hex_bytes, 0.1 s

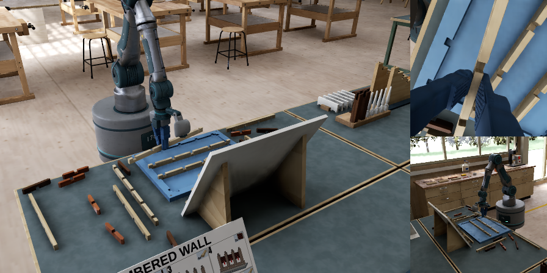R -174 759 1335, 0 100 -2, 72 -1 -70, 11. Base. Camera 825, 0 47 88, 100 0 0

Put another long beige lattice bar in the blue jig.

8FE79D7FD8087F78A6FFF800800800
